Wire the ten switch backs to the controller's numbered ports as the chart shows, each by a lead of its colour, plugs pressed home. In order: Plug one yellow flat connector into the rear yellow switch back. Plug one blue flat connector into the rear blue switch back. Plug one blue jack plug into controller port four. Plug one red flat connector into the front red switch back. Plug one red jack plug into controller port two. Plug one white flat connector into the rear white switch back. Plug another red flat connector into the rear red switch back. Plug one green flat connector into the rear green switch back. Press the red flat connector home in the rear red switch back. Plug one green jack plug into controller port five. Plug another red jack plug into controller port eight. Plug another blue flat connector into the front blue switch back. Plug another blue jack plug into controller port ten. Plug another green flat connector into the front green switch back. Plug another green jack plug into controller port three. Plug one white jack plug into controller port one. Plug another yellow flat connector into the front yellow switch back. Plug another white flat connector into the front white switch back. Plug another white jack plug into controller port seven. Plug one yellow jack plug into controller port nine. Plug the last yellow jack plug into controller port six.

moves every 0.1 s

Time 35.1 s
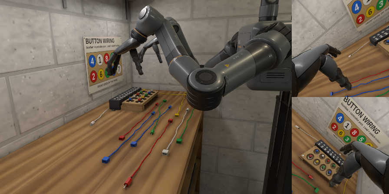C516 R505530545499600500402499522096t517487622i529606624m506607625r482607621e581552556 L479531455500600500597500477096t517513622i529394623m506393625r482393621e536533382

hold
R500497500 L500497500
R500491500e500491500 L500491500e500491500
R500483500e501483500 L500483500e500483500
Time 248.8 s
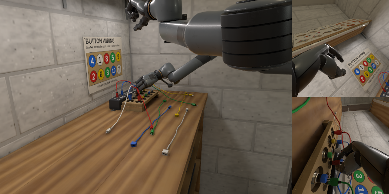C516 R487574548427564527450478416003t516532623i525559625m506544573r487540564e610508546 L490485454455557569531582452012t516473624i525434625m506456575r487460567e537500324

Rt503521493m500500497r500500497
Rm500500497r500500497
Rm500500497r500500497
hold
Rt504522493i498477490m500500497r500501497
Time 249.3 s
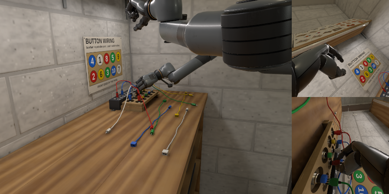C516 R487574548427564526450478416003t515531623i525558625m506544569r487540560e610508546 L490485453455557569531582452012t516473624i525434625m506456575r487460567e537499324

hold
hold
Rt504523492m500500497r500501499
hold
R500501501499500500500
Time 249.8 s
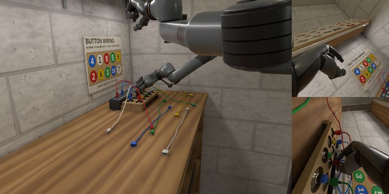C516 R487574548427564526450478416003t515532623i525558625m506545565r487542557e610508546 L490485453455557569531582452012t516473624i525434625m506456575r487460567e537499324

R500503502496500501500i498476489m500500498r500501499
R501504502494500501500
R501506502494500500500
R500507502495500500500
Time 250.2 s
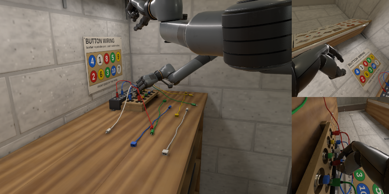C516 R487574548426564521451471418003t513532623i524558625m506545564r486543556e610509546 L490484453455557569531582452012t516473624i525434625m506456575r487460567e537499324

R501508502496500500500
R501509502497500500500
R501510502
R501511502497500499500
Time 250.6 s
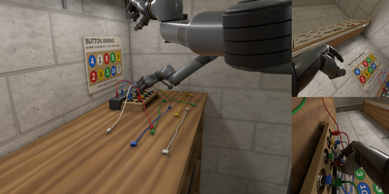C516 R487575548426564519451467419002t511533623i524558625m506545564r486543556e609509545 L490484453455557569531582452012t516473624i525434625m506456575r487460567e537500324

R500510502495500499500
R499510503494500499500
R498509503495500498500
R498509502498500496500
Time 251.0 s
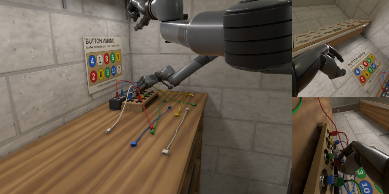C516 R487575549426566514451462421001t510534622i524558625m506545564r486543556e607510545 L490484453455557569531582452012t516473624i525434625m506456575r487460567e537500324

R497509502502500495500
R498509502504500495500
R499509501504500497500
R499508501503500500500
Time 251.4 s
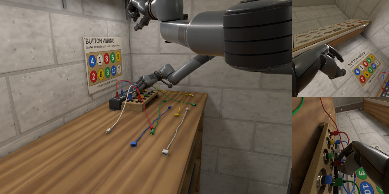C516 R487575549428568517450468420001t510534622i524558625m506545564r486543556e607508545 L490484453455557569531582452012t516473624i525434625m506456575r487460567e537500324

R500505501503501503500
R501502501504501504500
R501500501504500503500
R501499501504500502500
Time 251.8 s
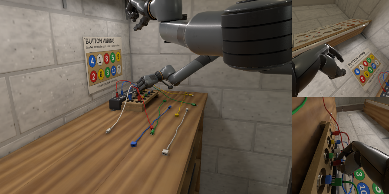C516 R487575548425563521451469418002t512533623i524558625m506545564r486543556e610510545 L490485453455557569531582452012t516473624i525434625m506456575r487460567e537500324

hold
hold
L501500501
Rt506515496i499483493m500500502r500499502
Rt505503499i500497498m500499507r500499505
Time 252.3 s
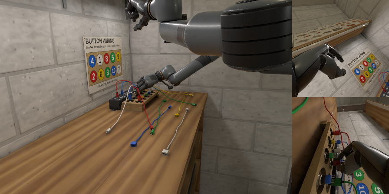C516 R487575548425562522452470418003t513533623i525559625m506545565r487542558e611510545 L490485454455557569531582452012t516473624i525434625m506456575r487460567e537500324

Rt505495500i501506499r500497507
Rt504494501i501507500m500500507r500498507
Rt503493501i501506500m500500507r500499505
Rt500497501m500500507r500500503 L500500499
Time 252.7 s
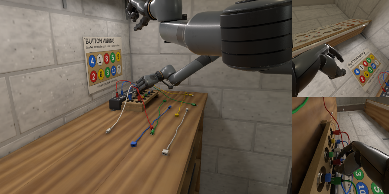C516 R488575549425562522451470418012t517526624i525567625m506544575r487540566e611510546 L490485454455557569531582452012t516473624i525434625m506456575r487460567e537500324

Rt500499500i500501500m500500502
Ri500499500m500500499
hold
hold
R501499499
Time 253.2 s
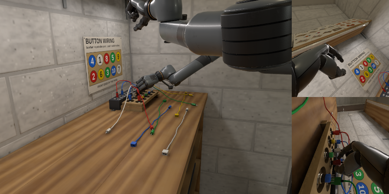C516 R488575549425562522451470418012t517526624i525566625m506544575r487540566e611510546 L490485454455557569531582452012t516473624i525434625m506456575r487460567e537500324

R503496499
R506493498
R509489497
R512483496e516487508
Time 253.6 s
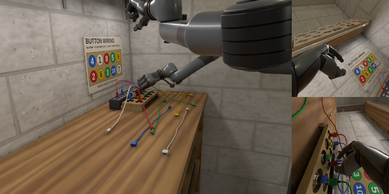C516 R490572548425562522451470418012t517526624i525566625m506544575r487540566e615509547 L489485454455557569531582452012t516473624i525434625m506456575r487460567e537500324

R514478496
R514472496500501500500
R515466496500503499500
R515461495499507497500
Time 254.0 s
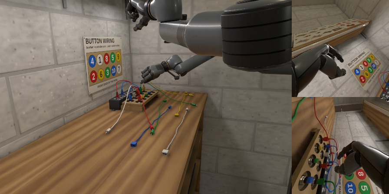C516 R497558546426563525448471420012t517526624i525566625m506544575r487540566e624502551 L490485454455557569531582452012t516473624i525434625m506456575r487460567e537500324

R517460495499511495500
R522463495498516491500
R526469495497520488500
R527479495496519488500
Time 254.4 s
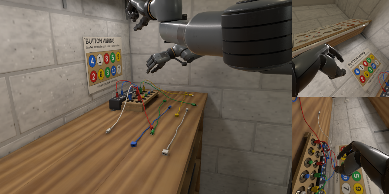C516 R507543544444573539426477437012t517526624i525566625m506544575r487540566e636496551 L490485453455557569531582452012t516473624i525434625m506456575r487460567e537500324

R526488496496516489500
R520495498496511491500
R513498499497507494500
R506500499
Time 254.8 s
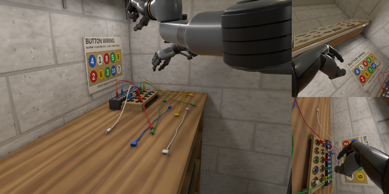C516 R515542543459581542415483450012t517526624i525566625m506544575r487540566e641491552 L490485453455557569531582452012t516473624i525434625m506456575r487460567e537500324

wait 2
R500500500
Rt499496501i500506502
Rt499484502i502519503
Rt500471500i503530500
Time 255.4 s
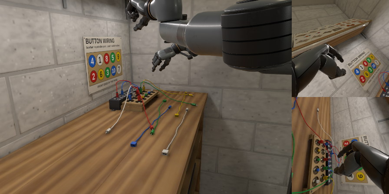C516 R515542543459581542415484450029t516516625i526580628m506544575r487540566e641491552 L490485454455557569531582452012t516473624i525434625m506456575r487460567e537500324

Rt500468497i503530496
Rt501476496i502520496
hold
Rt500495499
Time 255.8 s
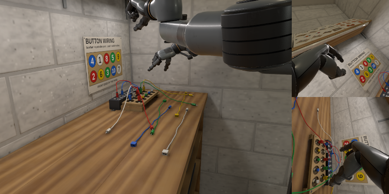C516 R515542543459581542415484449071t517487622i529605624m506544575r487540566e641491552 L490485454455557569531582452012t516473624i525434625m506456575r487460567e537500324

hold
hold
R504501500498501497500t500502501i500498501
R509503499496503494500t500508502i499493501
R517506498494505490500t500511502i499489501
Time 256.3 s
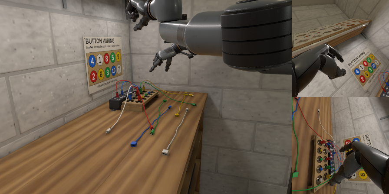C516 R517542543463584540414486452066t517490623i529602625m506544575r487540566e642489552 L490485454455557569531582452012t516473624i525434625m506456575r487460567e537500324

R525510498491506485500t500511501i499488500
R531515498486506481500t500511497i499488494
R535519498483505478500t500510492i499488488
R537522498481502477500t500511486i499488485
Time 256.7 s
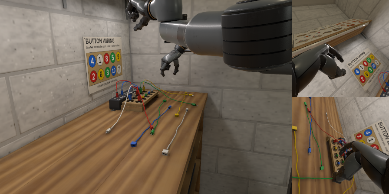C516 R533550542495597522408504461039t517507619i527582616m506544575r487540566e643480551 L490485453455557569531582452012t516473624i525434625m506456575r487460567e537500324

R537524499478499478500t500511487i499490490
R534526500477496481500t500511492i499490496
R531528500476493483500t500511496i499490499
R528532500476491485500t500509499
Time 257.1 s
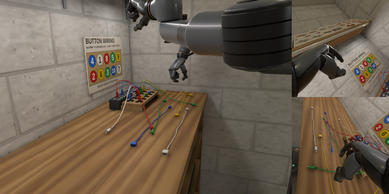C516 R547560541519598494412514454021t517519608i526570609m506544575r487540566e642481552 L490485453455557569531582452012t516473624i525434625m506456575r487460567e537500324

R524535500477490488500t500509500i500495500
R521538499482492491500t500501500i500499500
R519537499487494494500t500500499i499495498m500500498r500501499
R517533499492496496500i500498500m500500499r500501500
